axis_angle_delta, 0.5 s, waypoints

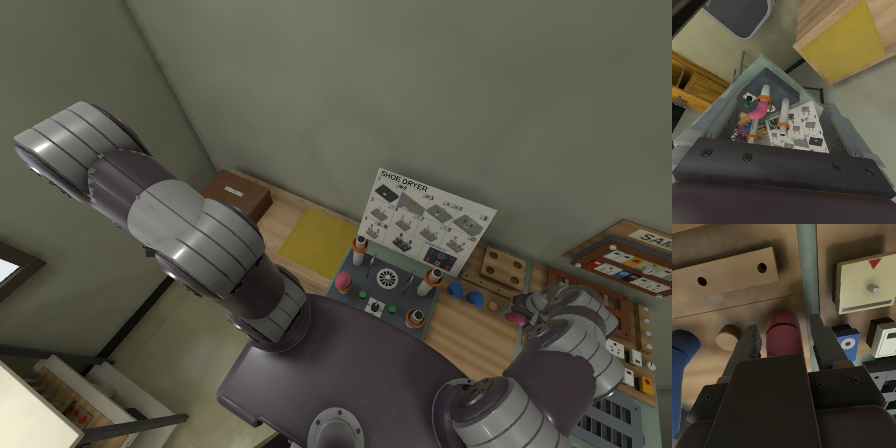R 482 -425 29, 0 0 -100, -2 -100 0, 62. L 145 435 353, 25 -37 -90, 82 57 -1, 94. Base. Camera 3 31 992, 47 24 -85, 45 -89 0

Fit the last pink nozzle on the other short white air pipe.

right position: 0.0 0.0 0.0; rotation: 0.00 0.33 0.94 0.3; gripper: 3.0
left position: 0.0 0.0 0.0; rotation: -0.79 -0.61 -0.02 0.1
base: 0.0 0.0 0.0
